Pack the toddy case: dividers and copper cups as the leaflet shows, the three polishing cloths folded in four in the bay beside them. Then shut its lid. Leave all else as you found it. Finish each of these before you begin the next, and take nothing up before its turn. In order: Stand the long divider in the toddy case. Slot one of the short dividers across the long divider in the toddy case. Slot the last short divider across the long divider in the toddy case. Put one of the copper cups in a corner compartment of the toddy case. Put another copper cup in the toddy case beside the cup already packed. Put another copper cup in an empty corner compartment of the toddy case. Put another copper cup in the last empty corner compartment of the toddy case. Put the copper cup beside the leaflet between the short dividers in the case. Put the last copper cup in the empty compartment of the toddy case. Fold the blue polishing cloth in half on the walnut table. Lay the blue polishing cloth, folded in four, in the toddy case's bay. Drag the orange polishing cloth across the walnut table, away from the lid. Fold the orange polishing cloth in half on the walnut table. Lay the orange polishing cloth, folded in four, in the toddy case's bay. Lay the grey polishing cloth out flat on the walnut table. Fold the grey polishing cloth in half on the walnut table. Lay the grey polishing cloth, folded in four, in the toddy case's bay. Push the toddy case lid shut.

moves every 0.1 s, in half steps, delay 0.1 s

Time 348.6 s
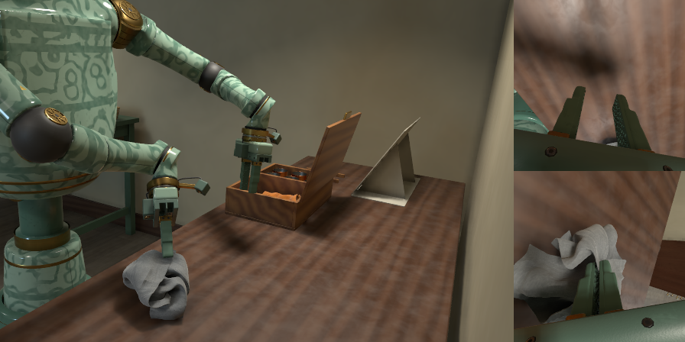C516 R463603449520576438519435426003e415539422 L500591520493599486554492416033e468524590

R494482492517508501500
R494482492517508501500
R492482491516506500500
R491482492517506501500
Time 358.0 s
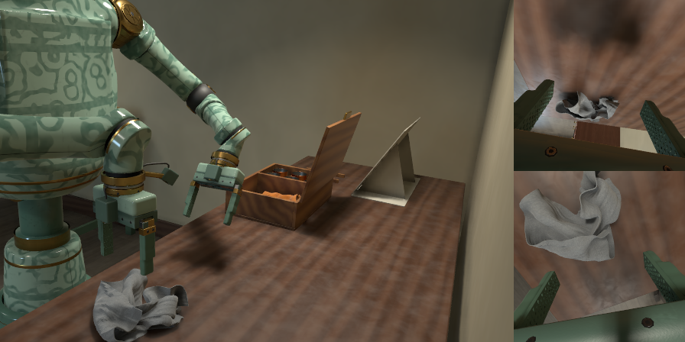C516 R452591418502600499584498445097e389527380 L477600488478583449590497456100e462540582

R497488497502482501500
R498492499502488501500
R498494499
hold
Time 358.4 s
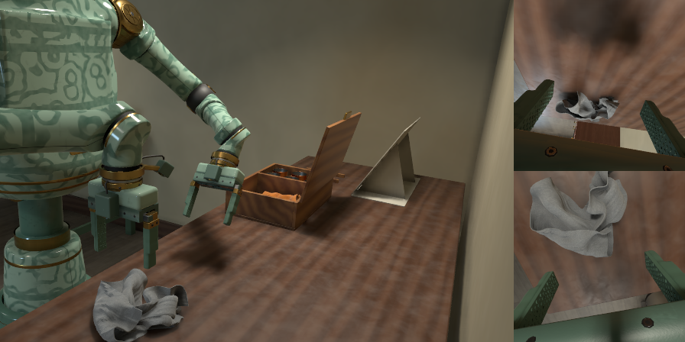C516 R452589418501600501589500455100e389526380 L477600488478583449590497456100e462540582

hold
hold
L492506491499498502494
L483512480497494503483
L472518471495492503500
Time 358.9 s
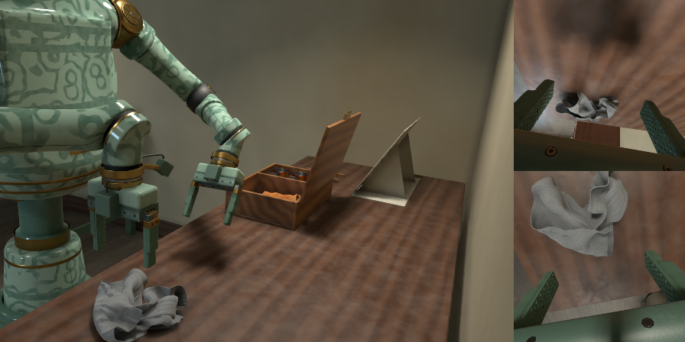C516 R451589418501600501589500455100e389526379 L476600487478582448590497457083e461541581

L466522463493490502486
R500500500500498500500 L459528455492490504500
L456530450490488505485
L453532450490488505500
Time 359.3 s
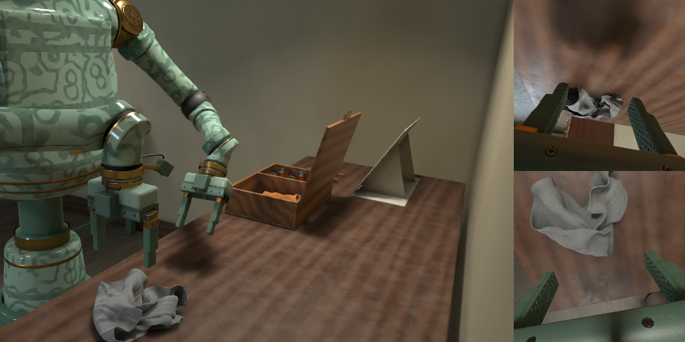C516 R452589418500600501590500456100e389526380 L468605478479579442593498463056e456548576

L453530450492486504486
L453530447492486504500
L455530448490488505490
L459528455493490505500
